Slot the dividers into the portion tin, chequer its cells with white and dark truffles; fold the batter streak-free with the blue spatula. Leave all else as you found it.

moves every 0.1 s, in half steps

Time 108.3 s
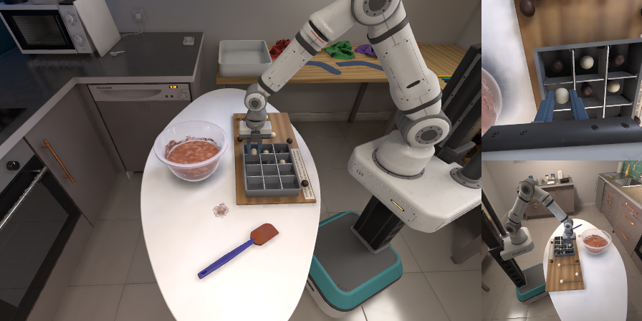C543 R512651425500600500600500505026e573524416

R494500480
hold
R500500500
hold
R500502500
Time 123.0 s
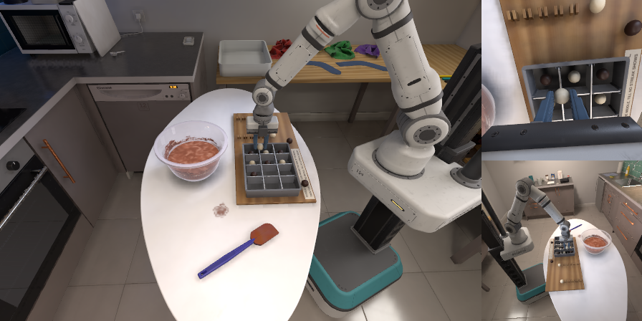C543 R519651431500600500600500505027e578521419

R532504392
R529502399500500500500
R523502423
R516502450
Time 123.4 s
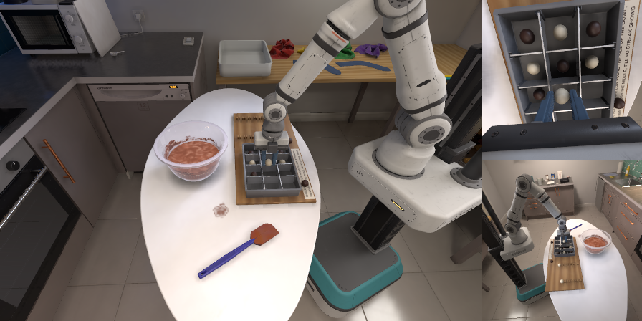C543 R525652411500600501600500504027e580518408

R508502477
hold
hold
hold
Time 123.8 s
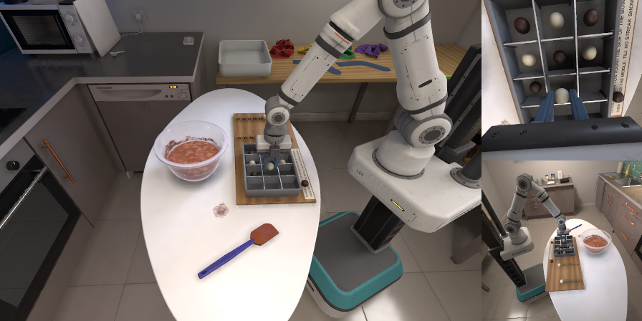C543 R526652408500600500600500504027e581518407

R502512501
R501526503
R501542503
R502548501
